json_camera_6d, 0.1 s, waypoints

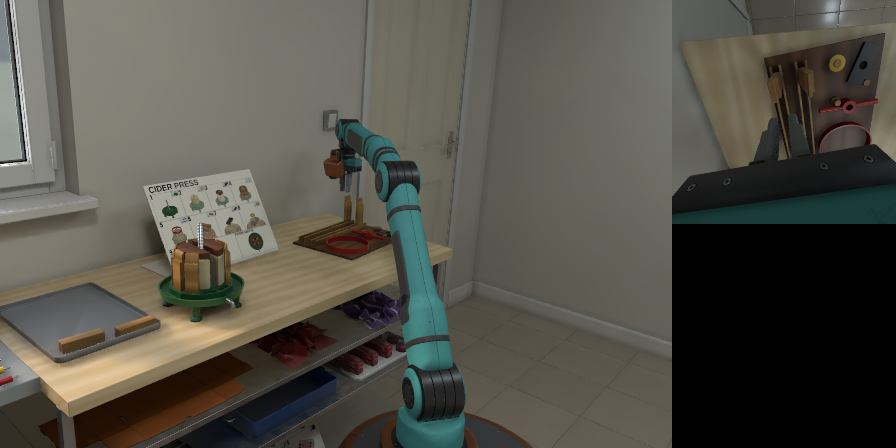R 36 -136 2267, -5 96 27, 83 19 -52, 14. Base. Camera 671, 4 -96 -28
{"arm": {"position": [0.036, -0.136, 2.267], "rotation": [0.553, -0.201, 0.808, 0.832, 0.187, -0.523], "gripper": 0.014}, "base": [0.000, 0.000, 0.000]}

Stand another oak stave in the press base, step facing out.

{"arm": {"position": [0.046, -0.137, 2.295], "rotation": [0.549, -0.208, 0.810, 0.835, 0.186, -0.518], "gripper": 0.014}, "base": [0.000, 0.000, 0.000]}
